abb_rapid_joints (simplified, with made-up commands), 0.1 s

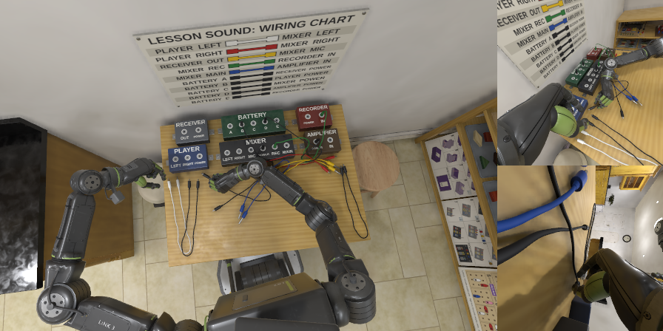R joints 36 10 -46 69 89 -58 -134, 501 88 831, 53 59 -61, -71 70 5, 5, tips 14 32 124, 15 62 125, 6 44 74, -10 40 66, -21 39 60. L joints 96 58 -94 81 130 -69 -25, 496 240 1072, -33 -26 -91, -63 77 1, 6, tips 15 -32 124, 15 -62 126, 6 -43 74, -10 -40 66, -22 -39 60. Torso joints 463. Base. Camera 283 -8 1965, 21 -5 -98, -26 -96 0
T_ROB_R: MoveAbsJ [36.1,10.2,-45.9,69.2,88.9,-58.4,-133.9], v10, fine, tool0;
T_ROB_R: g_MoveTo 5.3;
T_ROB_R: Set_thumb [13.8,32.3,124.1];
T_ROB_R: Set_index [15.4,61.6,125.2];
T_ROB_R: Set_middle [6.4,43.7,74.5];
T_ROB_R: Set_ring [-9.8,40.1,66.0];
T_ROB_R: Set_little [-21.3,39.0,59.7];
T_ROB_L: MoveAbsJ [95.5,57.7,-93.8,81.3,130.4,-69.0,-25.4], v10, fine, tool0;
T_ROB_L: g_MoveTo 5.8;
T_ROB_L: Set_thumb [15.2,-31.8,124.2];
T_ROB_L: Set_index [15.3,-61.8,125.6];
T_ROB_L: Set_middle [6.4,-43.3,74.2];
T_ROB_L: Set_ring [-9.6,-40.4,66.3];
T_ROB_L: Set_little [-21.5,-39.3,59.6];
Set_torso [463.3];
Set_base [0.0,0.0,0.0];

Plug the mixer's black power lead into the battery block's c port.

T_ROB_R: MoveAbsJ [35.9,10.0,-45.9,68.3,88.9,-58.3,-134.7], v40, fine, tool0;
T_ROB_R: g_MoveTo 5.5;
T_ROB_R: Set_thumb [14.6,32.2,124.2];
T_ROB_R: Set_index [15.1,62.2,125.3];
T_ROB_R: Set_middle [6.3,43.5,74.4];
T_ROB_R: Set_ring [-9.9,40.0,66.1];
T_ROB_R: Set_little [-21.1,39.1,59.7];
T_ROB_L: MoveAbsJ [95.5,57.6,-93.8,81.1,130.4,-69.1,-25.5], v10, fine, tool0;
T_ROB_L: g_MoveTo 6.0;
T_ROB_L: Set_thumb [14.9,-31.8,124.3];
T_ROB_L: Set_index [15.2,-62.1,125.5];
T_ROB_L: Set_middle [6.3,-43.3,74.3];
T_ROB_L: Set_ring [-9.6,-40.4,66.4];
T_ROB_L: Set_little [-21.6,-39.3,58.8];
